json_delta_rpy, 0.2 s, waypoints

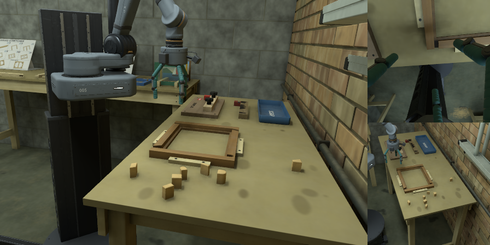R 254 294 973, -3 3 -100, 99 -12 -3, 128. Base. Camera 1198 -239 1208, -81 50 -29, 52 86 4

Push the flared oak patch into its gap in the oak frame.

{"arm": {"position": {"x": 0.0, "y": 0.0, "z": -12.1}}}
